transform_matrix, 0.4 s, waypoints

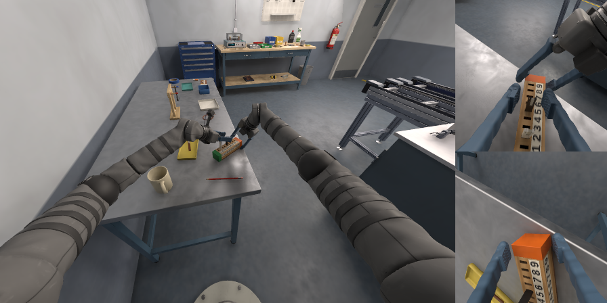R 783 -45 36, 31 33 -89, -62 -64 -45, 70. L 737 21 100, 59 -58 -57, -70 -71 0, 36. Camera 103 2 582, 73 1 -68, 2 -100 0
right matrix: 0.715 -0.625 0.315 0.783 -0.700 -0.636 0.326 -0.045 -0.003 -0.453 -0.892 0.036; gripper: 0.070
left matrix: 0.404 -0.703 0.585 0.737 -0.402 -0.711 -0.577 0.021 0.822 -0.002 -0.570 0.100; gripper: 0.036

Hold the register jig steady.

right matrix: 0.713 -0.625 0.319 0.786 -0.701 -0.636 0.323 -0.043 0.001 -0.454 -0.891 0.029
left matrix: 0.403 -0.702 0.587 0.738 -0.402 -0.712 -0.575 0.021 0.822 -0.004 -0.570 0.095
